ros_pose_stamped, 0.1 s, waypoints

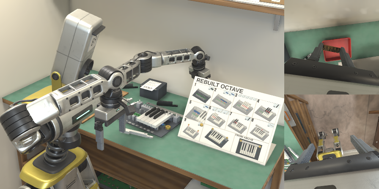R 322 -112 341, 0 0 -100, 0 -100 0, 110. L 260 795 132, 9 25 -97, 93 -37 -1, 52. Base. Camera 934 -967 1033, -45 77 -46, 86 52 2
right_pose: {position: {x: 0.3222, y: -0.1124, z: 0.3412}, orientation: {x: -1.000, y: 0.000, z: 0.000, w: 0.001}}
right_gripper: {position: 0.1100}
left_pose: {position: {x: 0.2597, y: 0.7952, z: 0.1322}, orientation: {x: -0.819, y: -0.558, z: -0.107, w: 0.077}}
left_gripper: {position: 0.0516}
base: {forward: 0.0000, left: 0.0000, turn_left: 0.000}

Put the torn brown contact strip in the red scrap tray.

right_pose: {position: {x: 0.3223, y: -0.1125, z: 0.3411}, orientation: {x: -1.000, y: 0.000, z: 0.000, w: 0.001}}
left_pose: {position: {x: 0.2868, y: 0.7605, z: 0.0840}, orientation: {x: -0.819, y: -0.559, z: -0.108, w: 0.073}}
left_gripper: {position: 0.0492}
base: {forward: -0.0002, left: 0.0000, turn_left: 0.000}
